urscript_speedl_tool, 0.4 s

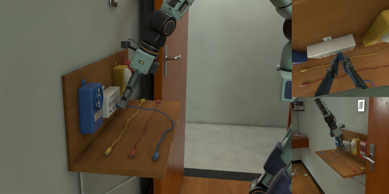R -73 273 1013, -43 90 8, 17 0 99, 17. Camera 368, 0 25 97, 100 0 0

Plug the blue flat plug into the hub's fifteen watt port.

speedl(in_tool([-0.002, 0.000, 0.001, 0.00, 0.00, 0.00]), a=5)
rq_move(196)
